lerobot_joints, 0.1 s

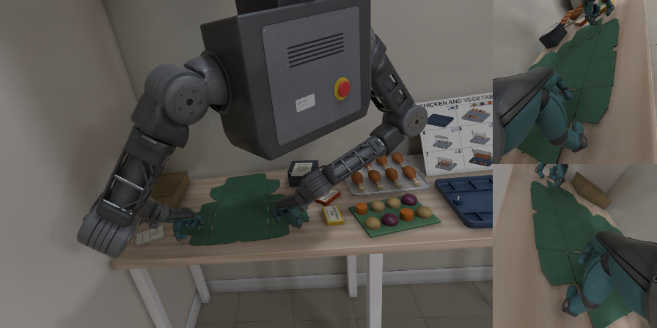R joints -13 40 -72 116 -45 -57 77, 183 -59 14, 11 3 -99, 94 31 12, 27, tips 16 18 107, 16 76 107, 6 44 74, -10 40 66. L joints 10 42 -37 84 90 -62 -90, 393 218 16, 0 -12 -99, 5 99 -12, 27, tips 16 -18 106, 16 -76 108, 6 -44 74, -10 -40 66. Torso joints 627. Base. Camera -523 441 680, 79 -44 -42, -55 -82 -18
{"right_j1.pos": -13.0, "right_j2.pos": 39.8, "right_j3.pos": -71.7, "right_j4.pos": 116.4, "right_j5.pos": -45.4, "right_j6.pos": -57.4, "right_j7.pos": 77.2, "right_grip.pos": 28, "right_thumb_x.pos": 15.7, "right_thumb_y.pos": 17.5, "right_thumb_z.pos": 106.6, "right_index_x.pos": 16.3, "right_index_y.pos": 76.0, "right_index_z.pos": 107.2, "right_middle_x.pos": 6.3, "right_middle_y.pos": 43.7, "right_middle_z.pos": 74.4, "right_ring_x.pos": -10.1, "right_ring_y.pos": 40.5, "right_ring_z.pos": 65.8, "left_j1.pos": 10.1, "left_j2.pos": 42.3, "left_j3.pos": -37.1, "left_j4.pos": 83.8, "left_j5.pos": 90.0, "left_j6.pos": -61.8, "left_j7.pos": -89.8, "left_grip.pos": 28, "left_thumb_x.pos": 15.9, "left_thumb_y.pos": -17.7, "left_thumb_z.pos": 106.3, "left_index_x.pos": 16.4, "left_index_y.pos": -76.5, "left_index_z.pos": 107.8, "left_middle_x.pos": 6.0, "left_middle_y.pos": -43.6, "left_middle_z.pos": 73.9, "left_ring_x.pos": -10.1, "left_ring_y.pos": -40.3, "left_ring_z.pos": 66.4, "t1.pos": 626.9, "forward.pos": 0.0, "left.pos": 0.0, "turn_left.pos": 0.0}

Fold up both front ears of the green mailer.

{"right_j1.pos": -12.9, "right_j2.pos": 38.8, "right_j3.pos": -71.6, "right_j4.pos": 114.0, "right_j5.pos": -46.2, "right_j6.pos": -56.3, "right_j7.pos": 78.2, "right_grip.pos": 28, "right_thumb_x.pos": 15.8, "right_thumb_y.pos": 17.4, "right_thumb_z.pos": 106.5, "right_index_x.pos": 16.2, "right_index_y.pos": 76.2, "right_index_z.pos": 107.2, "right_middle_x.pos": 6.5, "right_middle_y.pos": 43.7, "right_middle_z.pos": 73.9, "right_ring_x.pos": -10.1, "right_ring_y.pos": 40.6, "right_ring_z.pos": 65.8, "left_j1.pos": 10.2, "left_j2.pos": 41.2, "left_j3.pos": -37.3, "left_j4.pos": 81.5, "left_j5.pos": 90.0, "left_j6.pos": -61.5, "left_j7.pos": -91.6, "left_grip.pos": 28, "left_thumb_x.pos": 15.8, "left_thumb_y.pos": -17.5, "left_thumb_z.pos": 106.2, "left_index_x.pos": 16.3, "left_index_y.pos": -76.1, "left_index_z.pos": 107.0, "left_middle_x.pos": 6.0, "left_middle_y.pos": -43.6, "left_middle_z.pos": 73.8, "left_ring_x.pos": -10.1, "left_ring_y.pos": -40.3, "left_ring_z.pos": 66.6, "t1.pos": 626.9, "forward.pos": 0.1, "left.pos": 0.0, "turn_left.pos": 0.0}
